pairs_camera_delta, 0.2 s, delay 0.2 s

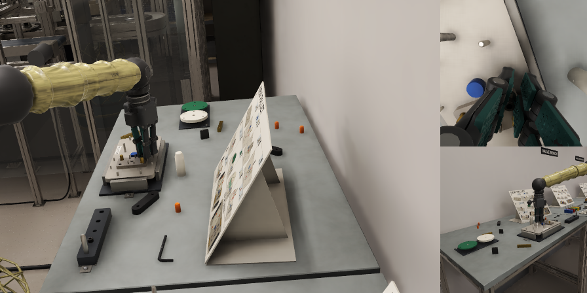R -212 10 1454, 9 90 42, 80 19 -57, 12. Base. Camera 672, -8 -90 -42

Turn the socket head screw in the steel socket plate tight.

position x=+8 y=+5 z=-13 rotation rx=+4.3 ry=+44.6 rz=+20.8 grip=-12 | base forward=+0 left=+0 turn_left=+0.0
